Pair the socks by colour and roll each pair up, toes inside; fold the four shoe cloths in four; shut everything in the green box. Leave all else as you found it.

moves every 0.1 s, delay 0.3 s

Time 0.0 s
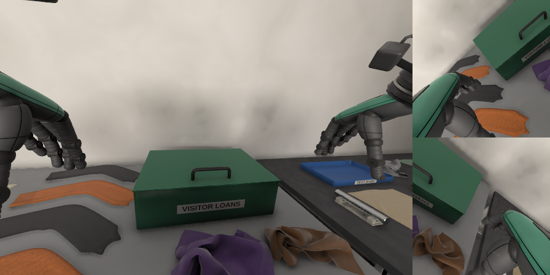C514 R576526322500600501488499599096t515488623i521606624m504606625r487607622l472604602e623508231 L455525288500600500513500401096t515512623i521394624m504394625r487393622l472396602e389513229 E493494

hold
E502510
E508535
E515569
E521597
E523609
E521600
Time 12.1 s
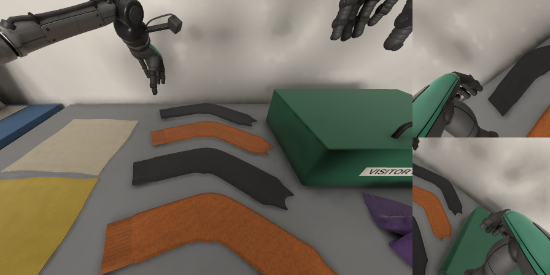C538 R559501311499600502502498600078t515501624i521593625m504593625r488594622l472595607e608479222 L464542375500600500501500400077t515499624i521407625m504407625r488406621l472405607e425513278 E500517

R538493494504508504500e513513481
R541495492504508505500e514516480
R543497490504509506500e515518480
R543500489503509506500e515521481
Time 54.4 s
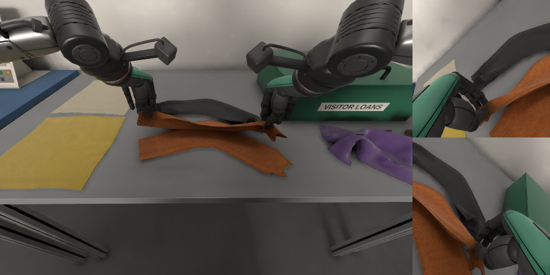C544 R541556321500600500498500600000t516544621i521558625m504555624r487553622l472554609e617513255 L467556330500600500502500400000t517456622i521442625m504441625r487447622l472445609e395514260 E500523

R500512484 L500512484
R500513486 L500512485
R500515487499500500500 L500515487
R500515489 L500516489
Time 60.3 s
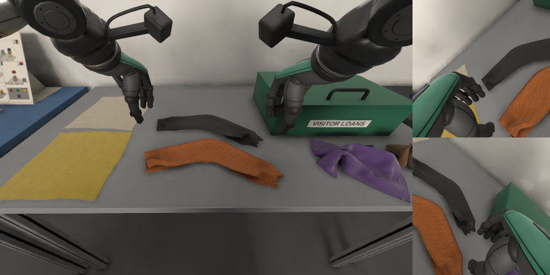C540 R541544317499600501498499600047t514516624i521578625m504578625r487578622l473580609e617520258 L467543326500600501501501400047t515484624i521423625m504422625r487422622l473420609e395521264 E500523

R500480499e497485497 L500480499e504486496
R500480500e496486497 L500480500e504487497
R500481501e496486497 L500481501e504486497
R500482501e496487498 L500482501e505487497
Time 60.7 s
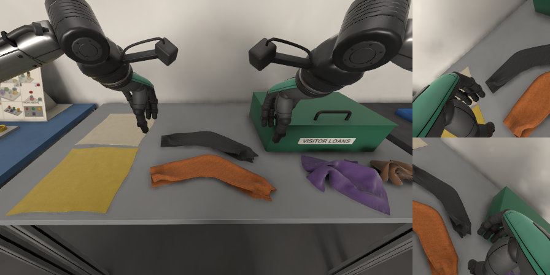C537 R541548324500600502498498600047t514516624i521578625m504578625r487578622l473580609e616527263 L467548332500600501502501400047t515484624i521423625m504422625r487422622l473420609e396529268 E500523

R500482500499500500500e495489499 L501481500e505489498
R500482500e495490499 L501482500e506491498
R500485501e495492499 L500486501e506493498
R500489501e495495498 L500490501499500500500e506495497
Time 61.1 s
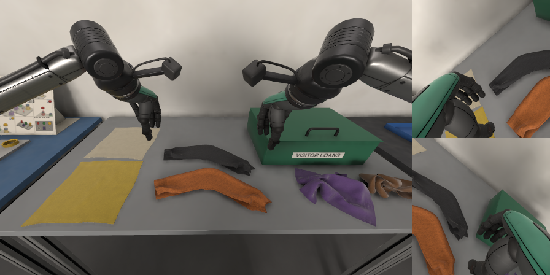C534 R541552329500600501498499600047t514516624i521578625m504578625r487578622l473580609e615533267 L467552338500600501501501400047t515484624i521423625m504422625r487422622l473420609e398535272 E500523

Re495503500 L500496501e506503499
R500500501 Le504506501
hold
hold
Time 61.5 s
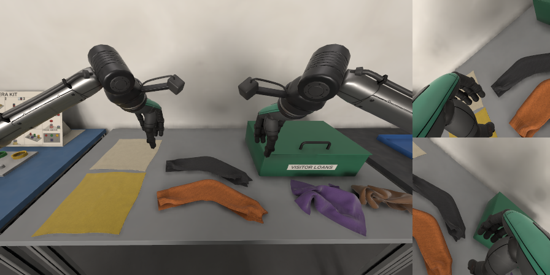C531 R541557334499600500498500600047t514516624i521578625m504578625r487578622l473580609e612540271 L467557343500600500502500400047t515484624i521423625m504422625r487422622l473420609e401542276 E500523

L500498500
hold
E508511
E524534
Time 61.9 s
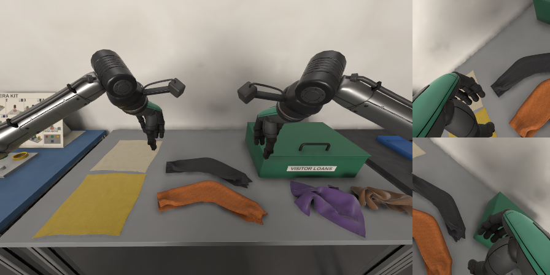C531 R541558334499600500498500600047t514516624i521578625m504578625r487578622l473580609e612542271 L467557343500600499502499400047t515484624i521423625m504422625r487422622l473420609e402544276 E500523

E540559
E545568
E536554
hold
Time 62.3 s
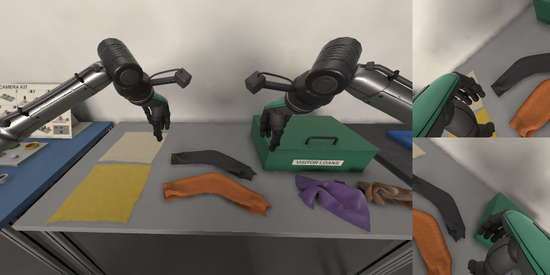C535 R547556333499600501504499600047t514516624i521578625m504578625r487578622l473580609e614540266 L473556345500600500497500400047t515484624i521423625m504422625r487422622l473420609e405542282 E503527

R500499499499500500500
hold
hold
hold
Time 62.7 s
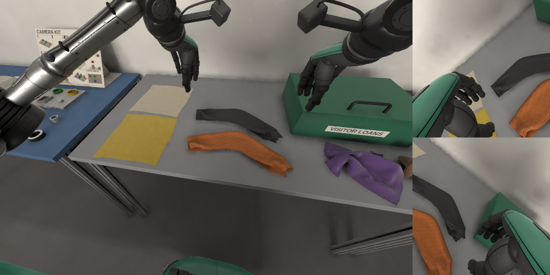C548 R562551329500600501518500598047t514516624i521578625m504578625r487578622l473580609e619535253 L491551351500600500482500402047t515484624i521423625m504422625r487422622l473420609e414537298 E511540

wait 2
B503496500
B509486500
B517472501
B524461501
B528454501
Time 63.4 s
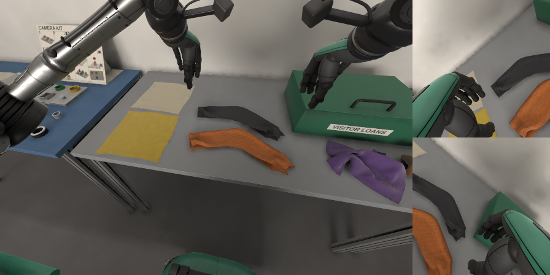C548 R563550328500600500518500598047t514516624i521578625m504578625r487578622l473580609e622535254 L492550352500600500482500402047t515484624i521423625m504422625r487422622l473420609e417537300 E512540

B530451500
B530451501
B527456501
B522465501
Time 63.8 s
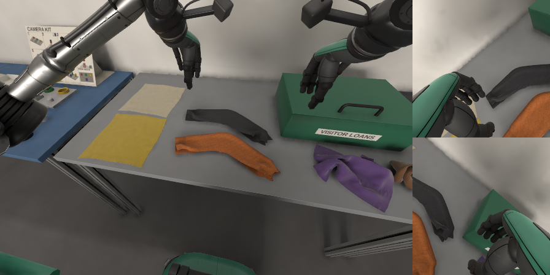C548 R562551328499600500518500598047t514516624i521578625m504578625r487578622l473580609e622535253 L492550351500600500482500402047t515484624i521423625m504422625r487422622l473420609e417537300 E512540

B515476500
B507489500
hold
hold
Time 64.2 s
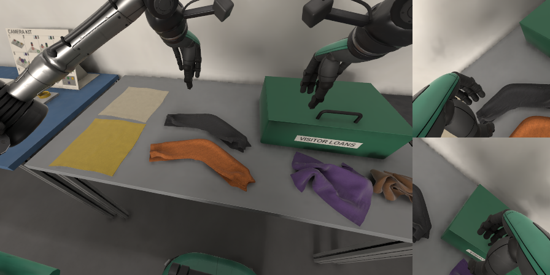C548 R562551328499600500518501598047t514516624i521578625m504578625r487578622l473580609e618535252 L492550351499600500482499402047t515484624i521423625m504422625r487422622l473420609e414537299 E512540

R503498495 L499501496500503500500 B500499500
R515499493500499500500 L506504494500507500500
R522500490500498501500 L509505493500508500500
R522498488500497500500 L507504491500509500500
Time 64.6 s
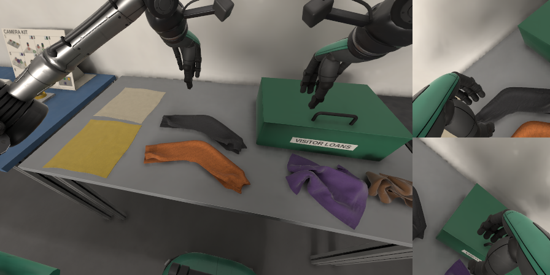C548 R563550328500600500518500598047t515516624i521578625m504578625r487578622l473580609e621535252 L492550351500600500481500402047t515484624i521423625m504422625r487422622l473420609e416537299 E512540

R520496486500497500500 L504504490500510500500
R521496485500497500500 L503504490500510500500t500499500m500501500r500501500l500501500
R525497484500497500500 L506505489500511500500
R529498484500497500500 L508506489499512500500m500499500
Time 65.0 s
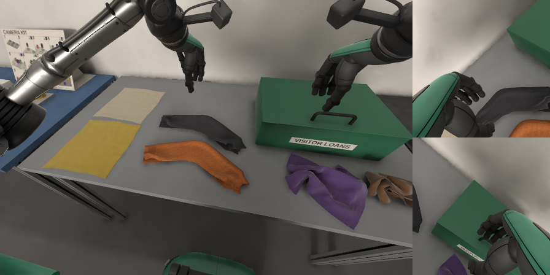C548 R571550323499600500515500599047t515516624i521578625m504578625r487578622l473580609e624534242 L494552348499600500469500405047t515484624i521423625m504422625r487422622l473420609e412538298 E512540

R529497483500497500500 L508507488499513500500i500501500m500501500
R529497482500496499500 L508507488500513500500t500499500i500501500m500500501
R528497482500496499500 L508507487500514499500m500501500
R528497483500497500500 L508507487500514499500l500501500
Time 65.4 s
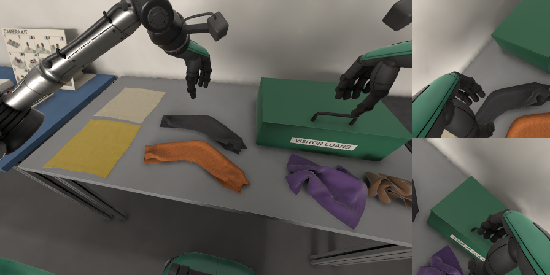C548 R581549318499600500511500599047t515516624i521578625m504578625r487578622l473580609e628534232 L497554344499600500455499410046t515483624i521423625m504423625r487423622l473421609e412540297 E512540

R528496483500497500500 L508507487500514500500m500501500
R528497483500497500500 L508508487499515500500r500501500
R527497484500497500500 L509508487499515500500i500501500
R525497485500497500500 L509509486500515500500i500501500
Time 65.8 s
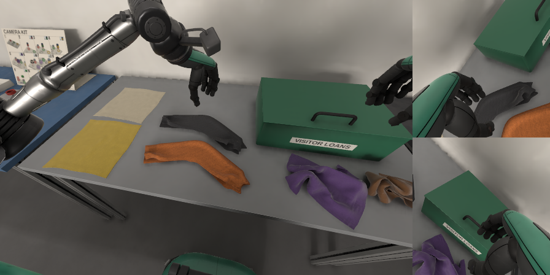C548 R593548310500600500506500600047t515516624i521578625m504578625r487578622l473580609e631531216 L500558339500600500438500422044t515483624i521423625m504423625r487423622l473421609e410542296 E512540

R523497487500497500500 L509510486500516500500
R521498488 L509510486500516499500m500501500l500501500
R518498489499498500500 L509511486499516499500t500499500
R515498491500498500500 L509510486500517500500t500499500r500501500
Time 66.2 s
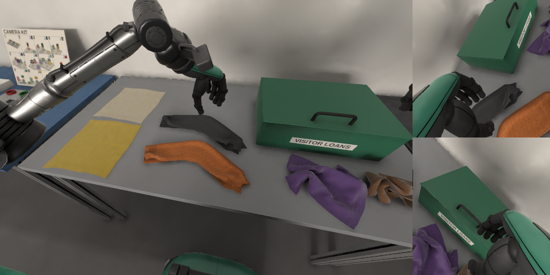C548 R605546303500600501501499600047t515516624i521578625m504578625r487578622l473580609e630526203 L504561333499600500422499437044t515483624i521424625m504424626r487423622l472421609e410545295 E512540

R509499495 L509511486500517500500i500501500e503503501
L510511486500516500500i500499500
L509511487500516500500t500495500i500502500m500502500
L509512487499517500500t501500500i500499500m500501500r500501500l500501500
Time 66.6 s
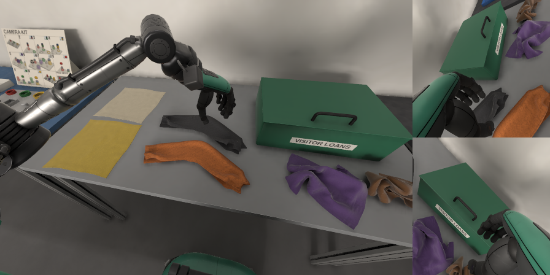C548 R613546299500600501498499600047t515516624i521578625m504578625r487578622l473580609e628524195 L508566327500600500409500459042t515482624i521424625m504425625r487424622l472422609e411547295 E512540

L508513487499517500500t500496500i500503500m500502500
L508513487500516500500t500501500i500501500m499500500
L508513488500516500500m499500500
L508513488500516500500m500499500
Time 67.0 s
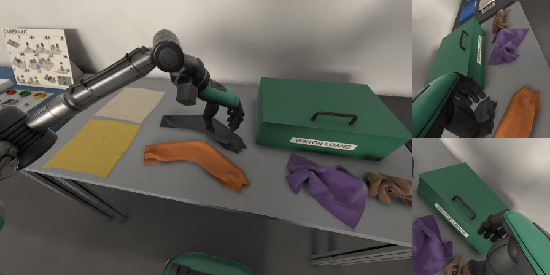C548 R613546298500600501498499600047t515516624i521578625m504578625r487578622l473580609e628524195 L513571321499600500401499486039t515480624i521425625m504426625r487425622l472423609e414550296 E512540

L508514489500516500500m501500500
L507514490500516500500r500501500l500501500
L507514490499516500500
L506514491499515500500t500499500
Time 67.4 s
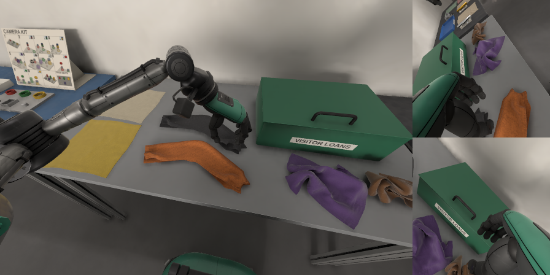C548 R613546298500600501498499600047t515516624i521578625m504578625r487578622l473580609e628524195 L516577315499600500400499510039t515480624i521426625m504426625r487425622l472423609e417554296 E512540

L505514491500514500500
L505514492500514500500
L504514492500514500500i500501500m500501500
L504514494500513500500
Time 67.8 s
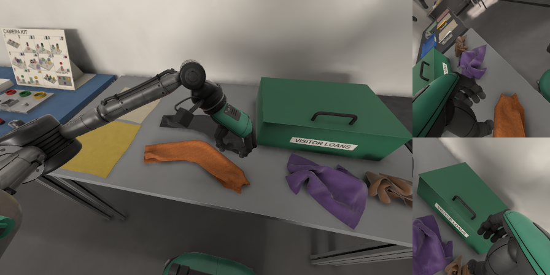C548 R613546298500600501498499600047t515516624i521578625m504578625r487578622l473580609e628524195 L519583312499600499405500530039t515480624i521426625m504426625r487426622l472424609e421556297 E512540

L503514495500512500500
L503514496500512500500r500501500l500501500
L502513497500512500500
L502512497500511500500
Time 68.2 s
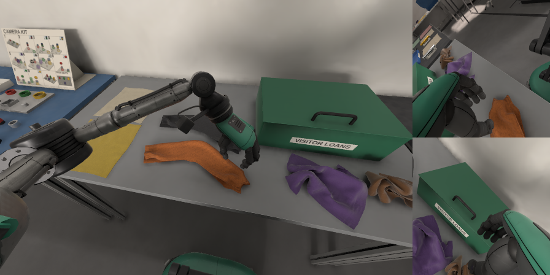C548 R613546298500600501498499600047t515516624i521578625m504578625r487578622l473580609e628524195 L521589309499600500413500549038t515480624i521427625m504427625r487426622l472424609e425559298 E512540

L501512497500510500500
L500511498500509500500
L500510499500508500500t500499500m500501500e506499502
L500510500500507500500
